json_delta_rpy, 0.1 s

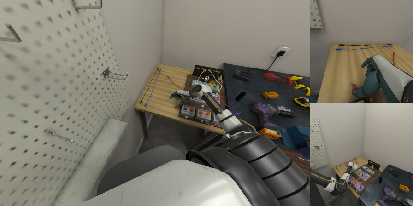R 444 -349 36, -4 47 -88, 96 28 11, 49, tips 15 3 124, 15 90 126, 7 44 74, -9 40 66, -21 39 59. Base. Head -22 53. Camera 61 -33 666, 55 -22 -81, -37 -93 0

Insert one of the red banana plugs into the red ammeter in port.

{"arm": {"position": {"x": -0.1, "y": -0.9, "z": -3.0}, "rotation": {"roll": 0.0, "pitch": 0.0, "yaw": -1.5}}}
